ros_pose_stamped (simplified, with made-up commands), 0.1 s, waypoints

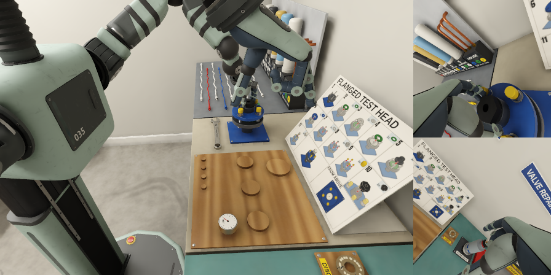R 509 -105 427, -1 0 -100, 100 0 -1, 61, tips 13 -11 103, 13 89 104, 5 37 62, -9 34 56. L 500 438 139, 0 -1 -100, -51 -86 0, 56, tips 12 -5 104, 20 -73 105, 5 -74 106, -8 -34 55. Base. Camera 464 -390 573, -14 79 -59, 99 13 -6
right_pose: {position: {x: 0.5090, y: -0.1048, z: 0.4266}, orientation: {x: -0.705, y: -0.709, z: 0.004, w: 0.001}}
right_gripper: {position: 0.0607}
right_thumb: {thumb_x: 0.0127, thumb_y: -0.0106, thumb_z: 0.1032}
right_index: {index_x: 0.0127, index_y: 0.0889, index_z: 0.1037}
right_middle: {middle_x: 0.0051, middle_y: 0.0366, middle_z: 0.0623}
right_ring: {ring_x: -0.0086, ring_y: 0.0339, ring_z: 0.0556}
left_pose: {position: {x: 0.5002, y: 0.4376, z: 0.1394}, orientation: {x: 0.964, y: -0.266, z: 0.001, w: 0.003}}
left_gripper: {position: 0.0559}
left_thumb: {thumb_x: 0.0121, thumb_y: -0.0052, thumb_z: 0.1044}
left_index: {index_x: 0.0202, index_y: -0.0734, index_z: 0.1054}
left_middle: {middle_x: 0.0052, middle_y: -0.0741, middle_z: 0.1056}
left_ring: {ring_x: -0.0081, ring_y: -0.0338, ring_z: 0.0550}
base: {forward: 0.0000, left: 0.0000, turn_left: 0.000}

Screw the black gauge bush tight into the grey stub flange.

right_pose: {position: {x: 0.5085, y: -0.1042, z: 0.4269}, orientation: {x: -0.705, y: -0.709, z: 0.004, w: 0.001}}
right_gripper: {position: 0.0600}
right_thumb: {thumb_x: 0.0127, thumb_y: -0.0106, thumb_z: 0.1033}
right_index: {index_x: 0.0128, index_y: 0.0880, index_z: 0.1042}
right_middle: {middle_x: 0.0050, middle_y: 0.0363, middle_z: 0.0632}
right_ring: {ring_x: -0.0083, ring_y: 0.0336, ring_z: 0.0559}
left_pose: {position: {x: 0.5016, y: 0.4380, z: 0.1384}, orientation: {x: 0.999, y: -0.038, z: 0.001, w: 0.003}}
left_gripper: {position: 0.0562}
left_thumb: {thumb_x: 0.0126, thumb_y: -0.0045, thumb_z: 0.1043}
left_index: {index_x: 0.0202, index_y: -0.0732, index_z: 0.1054}
left_middle: {middle_x: 0.0057, middle_y: -0.0742, middle_z: 0.1057}
left_ring: {ring_x: -0.0081, ring_y: -0.0336, ring_z: 0.0549}
base: {forward: 0.0002, left: -0.0004, turn_left: -0.001}
